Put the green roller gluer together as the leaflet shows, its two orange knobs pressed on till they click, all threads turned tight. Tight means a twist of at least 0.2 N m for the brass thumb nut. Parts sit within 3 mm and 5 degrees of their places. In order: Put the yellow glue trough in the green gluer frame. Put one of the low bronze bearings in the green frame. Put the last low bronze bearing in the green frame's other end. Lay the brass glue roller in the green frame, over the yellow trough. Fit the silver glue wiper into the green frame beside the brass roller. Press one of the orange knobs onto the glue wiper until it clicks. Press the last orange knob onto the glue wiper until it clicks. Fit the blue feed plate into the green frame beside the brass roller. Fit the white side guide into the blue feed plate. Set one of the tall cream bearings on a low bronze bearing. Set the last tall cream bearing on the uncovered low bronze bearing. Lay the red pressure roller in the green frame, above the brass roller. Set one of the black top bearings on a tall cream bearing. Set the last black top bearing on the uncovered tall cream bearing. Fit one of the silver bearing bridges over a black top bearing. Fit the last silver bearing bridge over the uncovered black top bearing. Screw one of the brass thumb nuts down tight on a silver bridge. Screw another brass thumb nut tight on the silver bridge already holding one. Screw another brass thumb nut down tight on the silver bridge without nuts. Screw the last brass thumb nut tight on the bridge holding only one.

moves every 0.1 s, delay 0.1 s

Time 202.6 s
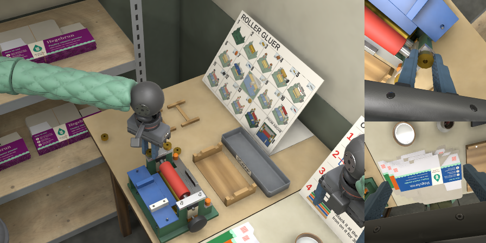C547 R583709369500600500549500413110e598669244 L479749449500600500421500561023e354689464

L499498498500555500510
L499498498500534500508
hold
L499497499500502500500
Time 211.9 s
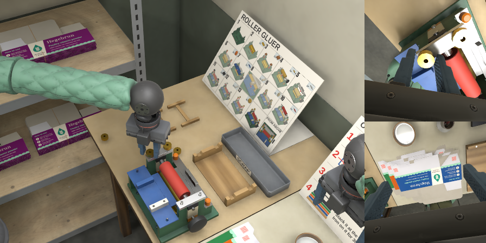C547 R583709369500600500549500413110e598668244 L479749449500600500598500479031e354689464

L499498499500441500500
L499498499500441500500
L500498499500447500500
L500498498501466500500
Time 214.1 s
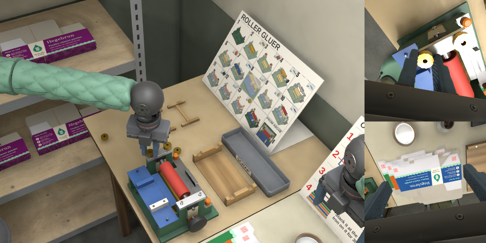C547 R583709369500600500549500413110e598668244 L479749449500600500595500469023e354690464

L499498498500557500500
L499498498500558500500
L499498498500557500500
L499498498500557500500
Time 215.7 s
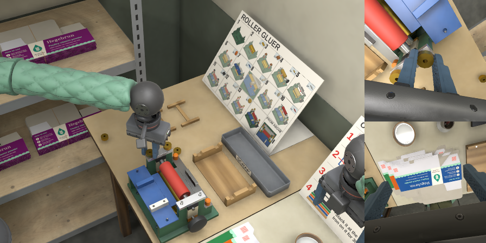C547 R583709369500600500549500413110e598668244 L479749448500600500411500546024e354690464

L499498499500557500500e505500503
L499498499500555500500
L500498499501535500500
L500498499500513500500
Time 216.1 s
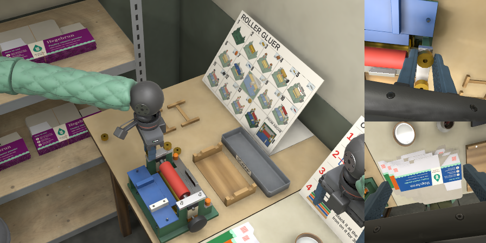C547 R583708369500600500549500413110e598668244 L479749448500600500468500595024e354689464

L500498499500503500500
hold
L499498499500501500510
hold
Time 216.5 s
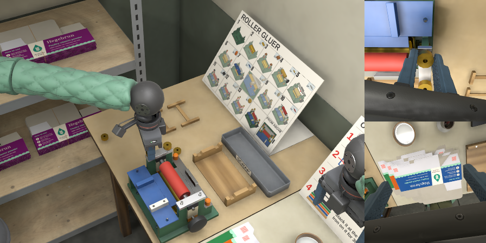C547 R583708369500600500549500413110e598668244 L479749448500600500472500596023e354689464

hold
hold
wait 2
L499487499501496499500
L497478501501490499507
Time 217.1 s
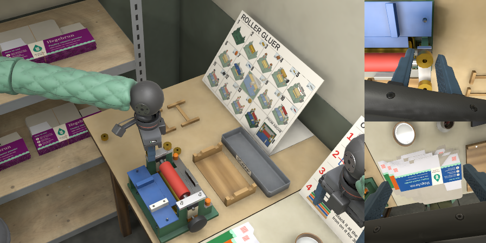C547 R583708369500600500549500413110e598668244 L479749449500600500473500596033e354689464

L489480509500479500500
L480491518500469501500
L473501526500464500500
L470508529500463500500
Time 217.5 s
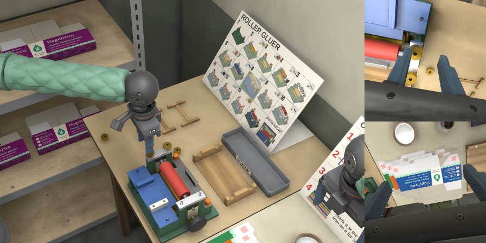C547 R583709369500600500549500413110e598668244 L475743453500600500447500585040e349686462

L467512532500462500500e475491488
L468514531500463500500e477493488
L467517532500463500500e479494488
L467519532501463500500
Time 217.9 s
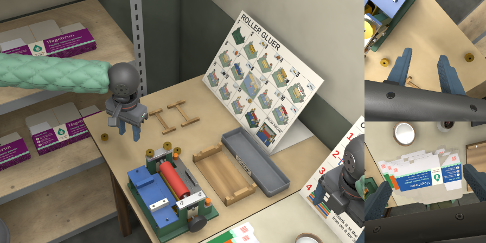C547 R583709369500600500549500413110e598669244 L462748466500600500411500545040e336681455

L467521532501464500500
L468523531500464500500
L469527530500463500500
L472528527501464501500
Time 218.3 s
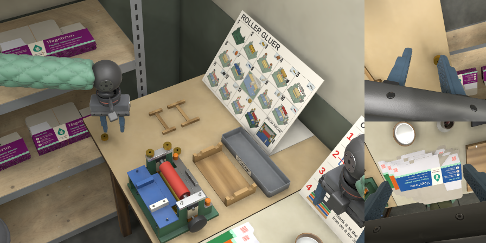C547 R583708369500600500549500413110e598669244 L448758480500600500400500492040e328677449

L479528519501468501500
L486525513500473500500
L493515506500484500500
L497504501501494500500
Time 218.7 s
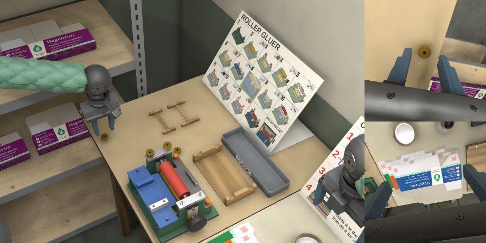C547 R583708369500600500549500413110e598669244 L439770489500600500414500448040e326675448

L499498499501499500500
hold
hold
hold
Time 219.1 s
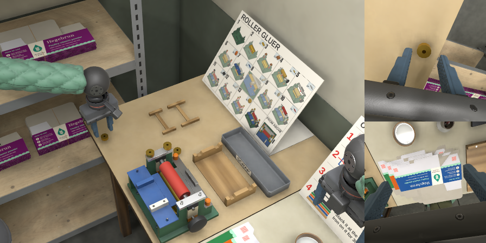C547 R583708369500600500549500413110e598669244 L439772490500600500418500443040e326675448

L500498499
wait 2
L500506500500495500500e507512505
L499514501500491500500
L499517501500492500500
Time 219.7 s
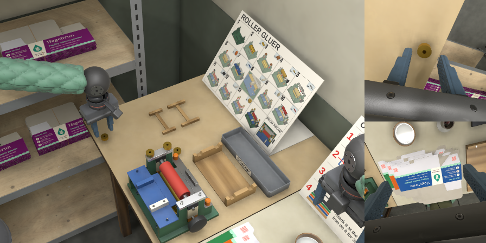C547 R583708369500600500549500413110e598669244 L439773490500600500419500441040e326676448

L500512500
L500510498
L500505498
L500501499
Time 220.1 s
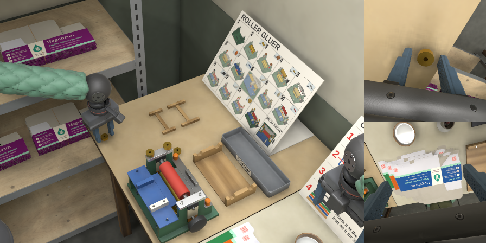C547 R583709369500600500549500413110e598670244 L439779491500600500423500436040e328678449

hold
hold
L499498499500500500460
hold
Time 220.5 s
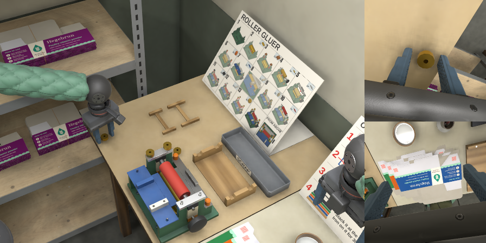C547 R583708369500600500549500413110e598670244 L439780491500600500423500436040e328678450

hold
hold
hold
hold
L500487498500498500500
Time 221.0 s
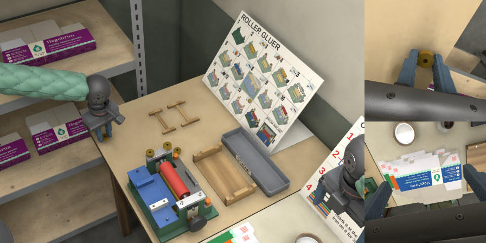C547 R583708369500600500549500413110e598670244 L439780491500600500423500436024e328678449

L501474497500494500500
L506461491500484500500
L512456482500474500500
L519456474500467500500
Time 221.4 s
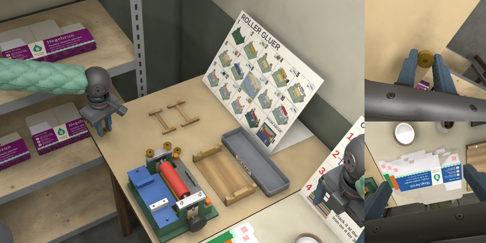C547 R583708369500600500549500413110e598670244 L440769488500600500435500424024e326676448

L525460467500463500500
L528467462500462500500
L530472460500462500500
L532475458500461500500
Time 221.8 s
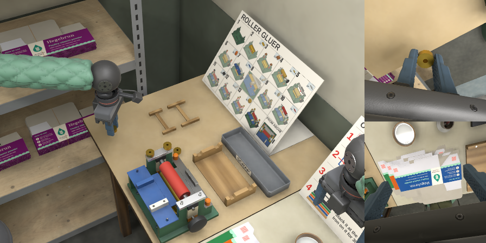C547 R583709369500600500549500413110e598670244 L451754474500600500483500402024e328677449

L532478457499462500500
L533481455499462500500
L533483455500462500500
L533485455500462500500
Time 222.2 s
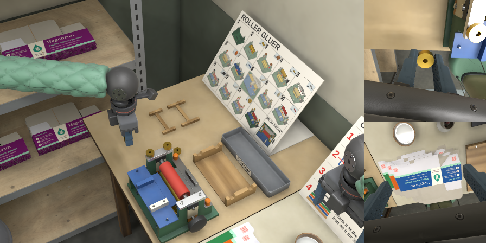C547 R583708369500600500549500413110e598670244 L465746457499600500537500407024e337682455

L534486454500461499500
L534488454500461499500e549520522
L534490454500461500500
L534491454499460500500
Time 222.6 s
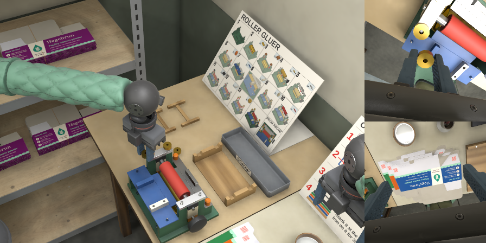C547 R583708369500600500549500413110e598669244 L479741438500600501581500441024e353691463

L532495456499461500500
L532497457500460500500
L531499458500460500500e558517511
L528503461500459499500
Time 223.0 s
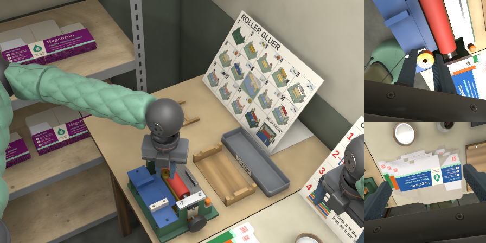C547 R583709369500600500549500413110e598669244 L493739420499600500600501494024e376698470

L523507467500462499500
L515513477500468500500
L508515487500477500500
L503511495500487500500
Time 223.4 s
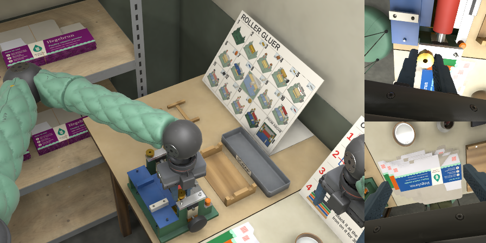C547 R583709369500600500549500413110e598669244 L502744409499600500590501543024e394704472

L500503498
hold
hold
L500499498
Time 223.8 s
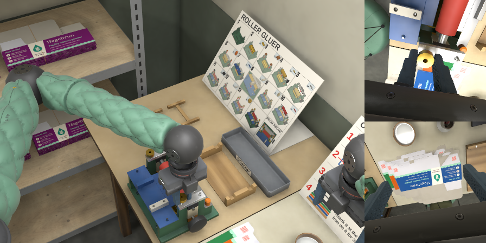C547 R583708369500600500549500413110e598669244 L502746408500600500587501549024e395706472

L499500498
L499502498
L499504499500500499500
L500504499
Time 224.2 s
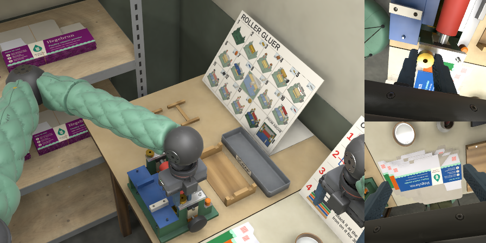C547 R583709369500600500549500413110e598669244 L502747408500600500587501549024e395706472

L500504499
hold
hold
L500500499500523500500
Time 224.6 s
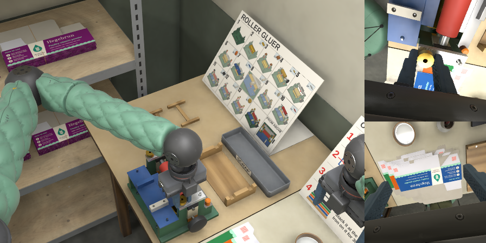C547 R583708369500600500549500413110e598669244 L502749408500600500587500549024e394707472

L500500499500547500500
L500500499500557500500e505498500
L500500499500558500500
L500500499500559500500
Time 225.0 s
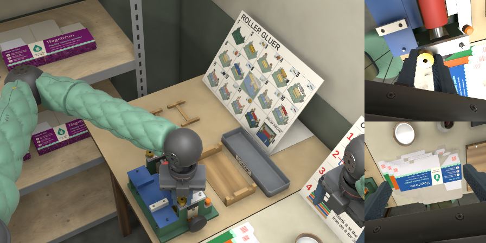C547 R583708369500600500549500413110e598669244 L502749408500600499599500489024e394706472

L500500499500558500500
L500499499500557499500
L500499499500558499500e502500500
L500499498500559500500
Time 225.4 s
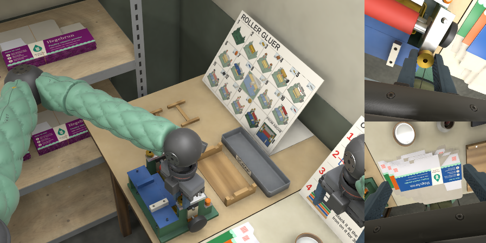C547 R583709369500600500549500413110e598669244 L502749408500600499559500419024e394706472

L501499498500559500500
L501499498500558499500e504499500
L501499498500558499500
L500499498500558499500
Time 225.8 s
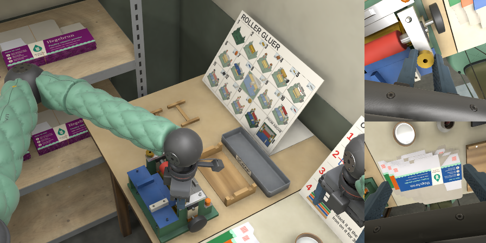C547 R583709369500600500549500413110e598669244 L502749408500600500479500402024e394705472

L500499498500559500500
L500499498500558500500e504499500
L500499498500558500500
L500499498500559500500
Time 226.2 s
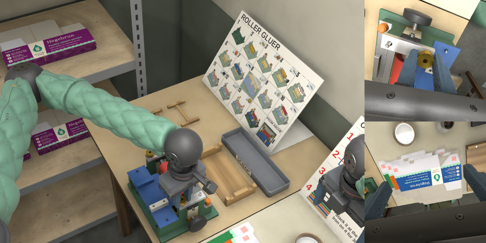C547 R583708369500600500549500413110e598669244 L502749409500600500413500451024e395704472

L500499498500559500500
L500499497500559500500
L500499497500559500500e503498501
L500499497500559500500
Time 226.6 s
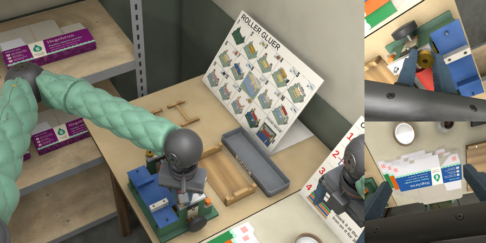C547 R583709369500600500549500413110e598669244 L502749409500600501405499532024e395704472

L500499498499558500500
L500499498499557500500
L500499498500558500500
L500499498500557499500e502499500
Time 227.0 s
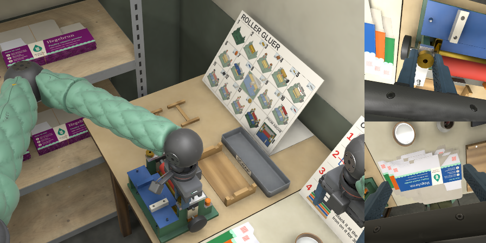C547 R583708369500600500549500413110e598669244 L502749408500600500461500592024e395703472

L500499498500554499510
L500499498500535500507
hold
L500499498500502500500
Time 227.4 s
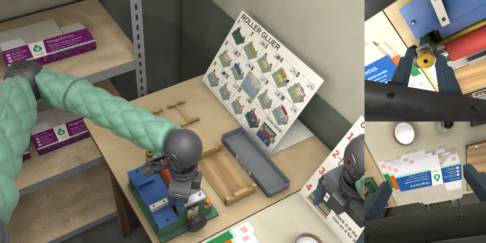C547 R583708369500600500549500413110e598669244 L502749408500600500521500598031e394702472

L499498499500496500500
L499498499500477500500
L499498499500456500500
L499498498500445500500
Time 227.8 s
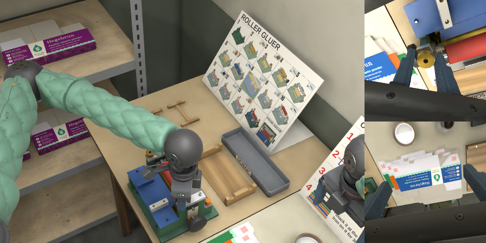C547 R583708369500600500549500413110e598669244 L502749408500600500499500600031e394703472

L500498498500443500500e502501501
L500499499500442500500
L500499499501442500500
L499499499501442500500
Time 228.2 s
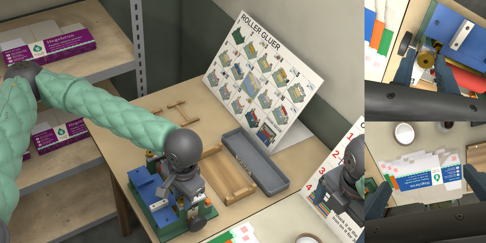C547 R583708369500600500549500413110e598669244 L502749408500600500426500567031e394703472

L500498498500442500500e505501500
L500498499500441500500
L500498499500442500500
L499499498500443500500
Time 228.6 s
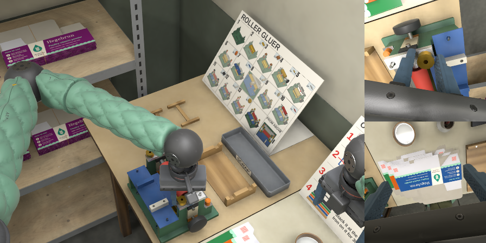C547 R583709369500600500549500413110e598669244 L502749408500600500401500489031e395703472

L499498498500442500500
L499498499500442500500
L500499499500443500500e504500500
L500499499500443500500
